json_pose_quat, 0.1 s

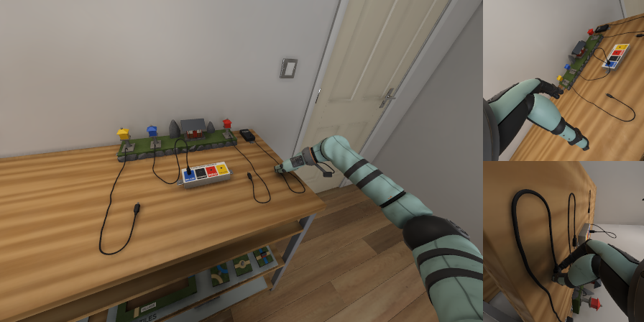R 634 -318 12, 64 10 -77, -15 99 -1, 1, tips 13 30 105, 13 51 107, 6 36 62. L 456 271 311, 0 0 -100, -99 16 0, 81, tips 13 10 103, 18 -89 104, 3 -90 105. Base. Camera 208 -24 408, 77 -24 -59, -26 -96 6
{"right": {"position": [0.634, -0.318, 0.012], "rotation": [0.342, -0.074, 0.937, 0.024], "gripper": 0.001, "thumb": [0.013, 0.030, 0.105], "index": [0.013, 0.051, 0.107], "middle": [0.006, 0.036, 0.062]}, "left": {"position": [0.456, 0.271, 0.311], "rotation": [0.001, 0.647, -0.763, 0.001], "gripper": 0.081, "thumb": [0.013, 0.010, 0.103], "index": [0.018, -0.089, 0.104], "middle": [0.003, -0.090, 0.105]}, "base": [0.000, 0.000, 0.000]}

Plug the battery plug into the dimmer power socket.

{"right": {"position": [0.635, -0.319, 0.009], "rotation": [0.340, -0.074, 0.937, 0.022], "gripper": 0.000, "thumb": [0.015, 0.050, 0.096], "index": [0.018, 0.026, 0.095], "middle": [0.006, 0.036, 0.059]}, "left": {"position": [0.456, 0.270, 0.311]}}
